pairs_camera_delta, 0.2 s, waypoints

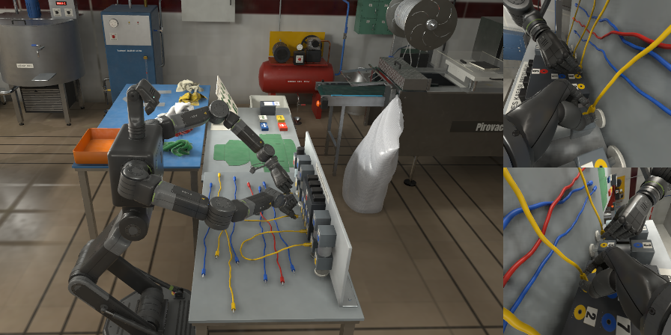R 189 214 1977, 61 68 40, -4 -48 88, 2, tips 15 35 124, 16 59 126, 7 45 63, -10 43 56, -22 42 51. L 180 122 2113, 61 68 41, -5 -48 88, 3, tips 16 -34 124, 16 -58 126, 7 -46 62, -10 -43 55, -22 -42 51. Base. Camera 1181, 3 -88 -48

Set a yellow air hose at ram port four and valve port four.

R: position x=+0 y=+1 z=-2 grip=-2 thumb thumb_x=+1 thumb_y=+17 thumb_z=-6 index index_x=+3 index_y=-18 index_z=-6 middle middle_x=+0 middle_y=+0 middle_z=+0 ring ring_x=+0 ring_y=+0 ring_z=+0 little little_x=+0 little_y=+0 little_z=+0 | L: position x=-1 y=+0 z=-1 grip=-3 thumb thumb_x=+3 thumb_y=-16 thumb_z=-5 index index_x=+3 index_y=+17 index_z=-6 middle middle_x=+0 middle_y=+0 middle_z=+0 ring ring_x=+0 ring_y=+0 ring_z=+0 little little_x=+1 little_y=+0 little_z=+0 | base forward=+0 left=+0 turn_left=+0.0
